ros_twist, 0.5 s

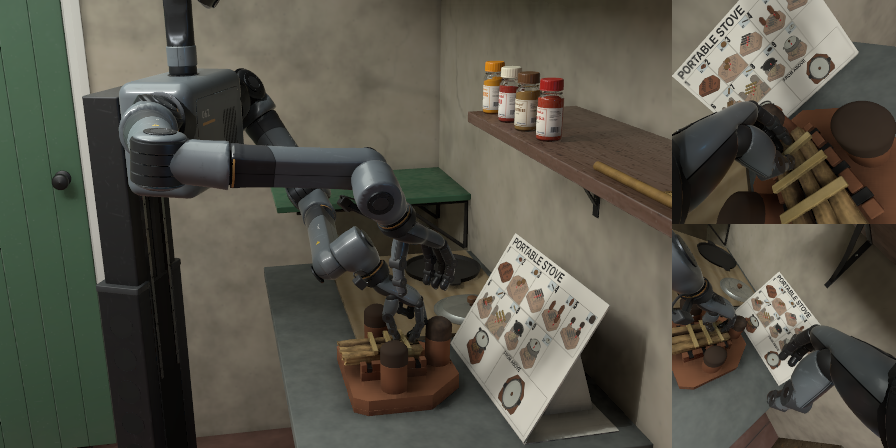R 630 -293 315, 0 0 -100, 58 81 0, 51, tips 17 14 123, 27 80 125, 6 81 124, -16 81 121. L 558 -74 105, -2 0 -100, -93 -36 1, 14, tips 17 -32 123, 25 -63 125, 6 -62 124, -14 -43 56. Base. Camera 888 -1569 845, -29 91 -31, 96 29 -3

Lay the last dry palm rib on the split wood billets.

right_twist: {linear: {x: -0.020, y: 0.048, z: -0.006}, angular: {x: 0.00, y: 0.00, z: -0.14}}
right_gripper: {position: 0.051}
right_thumb: {thumb_x: 0.000, thumb_y: 0.000, thumb_z: 0.000}
right_index: {index_x: 0.000, index_y: 0.000, index_z: 0.000}
right_middle: {middle_x: 0.000, middle_y: 0.000, middle_z: 0.000}
right_ring: {ring_x: 0.000, ring_y: 0.000, ring_z: 0.000}
left_twist: {linear: {x: 0.000, y: 0.016, z: 0.056}, angular: {x: 0.00, y: 0.00, z: 0.00}}
left_gripper: {position: 0.014}
left_thumb: {thumb_x: 0.000, thumb_y: 0.000, thumb_z: 0.000}
left_index: {index_x: 0.000, index_y: 0.000, index_z: 0.000}
left_middle: {middle_x: 0.000, middle_y: 0.000, middle_z: 0.000}
left_ring: {ring_x: 0.000, ring_y: 0.000, ring_z: 0.000}
cmd_vel: {linear: {x: 0.000, y: 0.000}, angular: {z: 0.000}}
